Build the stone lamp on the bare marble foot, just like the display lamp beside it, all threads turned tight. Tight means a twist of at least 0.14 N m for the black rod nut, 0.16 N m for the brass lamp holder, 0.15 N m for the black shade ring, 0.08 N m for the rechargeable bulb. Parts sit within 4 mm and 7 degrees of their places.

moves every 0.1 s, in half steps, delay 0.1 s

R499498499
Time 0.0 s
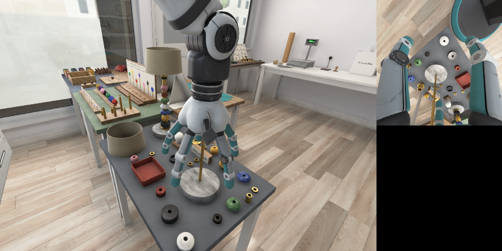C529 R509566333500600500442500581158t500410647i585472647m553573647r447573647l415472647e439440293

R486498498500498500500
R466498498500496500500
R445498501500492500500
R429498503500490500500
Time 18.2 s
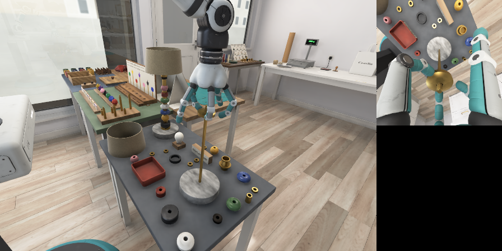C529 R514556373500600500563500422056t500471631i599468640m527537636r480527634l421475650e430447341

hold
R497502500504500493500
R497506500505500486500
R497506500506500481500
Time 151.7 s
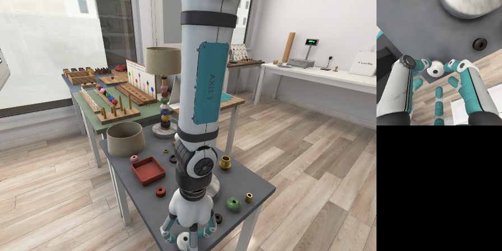C529 R504620321499600500567500426055t500461647i527491646m517523646r477531647l455486647e498454318

R499542499
R499524499
hold
hold
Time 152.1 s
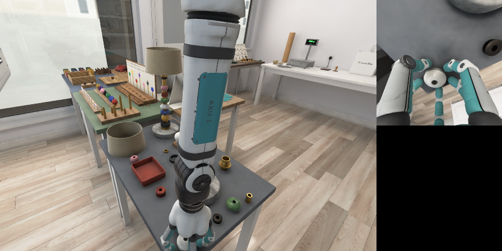C529 R504628321500600500567500426055t500461647i527491646m517523646r477531647l455486647e500464319

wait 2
Rt500510500i493502500m495493500r506492500l508502499
hold
Rm496494500r506492500
Rt500505499i497501500r505494499l503501500
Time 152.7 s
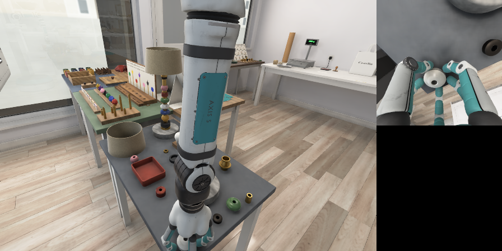C529 R504628321500600500567500426042t500469647i522493647m513518647r481526647l461487646e500464319

Rt500507499m497497500r507490498
Rt500510498i497501500m496495499r508489497
Rt500512497i496501499m495494499r508488496l502501500
Rt500513495i495502499m494493497r509485494l503501500
Rt500515493i494502498m494492495r509483492l504502500
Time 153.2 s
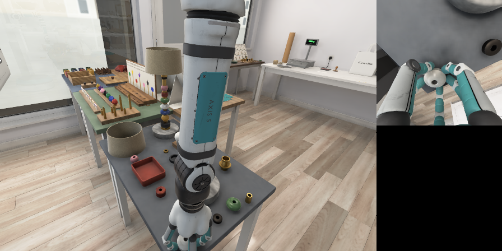C529 R504628321500600500567500426039t500470648i520494647m513517648r483525649l462488647e500464319

Rt500516491i494502497r508483492l505502500
hold
hold
R499486499t500502500i500499500m500498499r503496497l501501499
